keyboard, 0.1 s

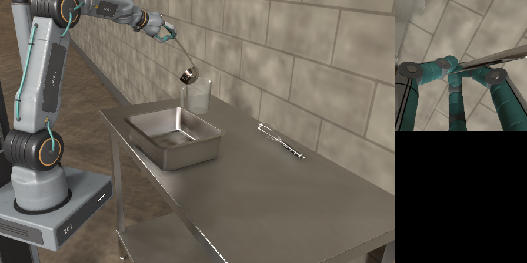R -96 229 1510, 68 39 62, 38 -91 15, 1, tips 0 -13 146, -1 1 143, -9 -4 145. Camera 604, 1 40 92, 100 -2 0

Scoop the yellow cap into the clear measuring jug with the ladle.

> d6 f3 w23 k1 q1 l1 z35
